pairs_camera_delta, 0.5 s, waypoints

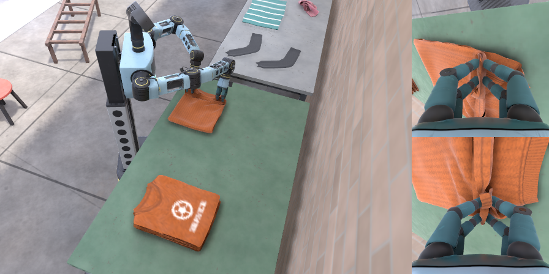R 89 -238 1921, -19 88 43, 30 -37 88, 1, tips 18 3 128, 19 20 130, -19 14 131, -19 -3 131. L -99 -297 1966, -20 90 39, 29 -33 90, 2, tips 18 11 129, 19 -8 131, -19 -7 132, -19 10 131. Base. Camera 1366, 4 -64 -76

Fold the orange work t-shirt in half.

R: position x=+0 y=+0 z=+0 rotation rx=-0.1 ry=+0.0 rz=+0.0 grip=+49 thumb thumb_x=+0 thumb_y=-37 thumb_z=+2 index index_x=+0 index_y=+14 index_z=+1 middle middle_x=+0 middle_y=+21 middle_z=+0 ring ring_x=+0 ring_y=-33 ring_z=-1 | L: position x=+0 y=+0 z=+0 rotation rx=-0.1 ry=+0.0 rz=+0.0 grip=+51 thumb thumb_x=+0 thumb_y=+25 thumb_z=+2 index index_x=+0 index_y=-28 index_z=-1 middle middle_x=+0 middle_y=-30 middle_z=-1 ring ring_x=+0 ring_y=+26 ring_z=-1 | base forward=+0 left=+0 turn_left=+0.0
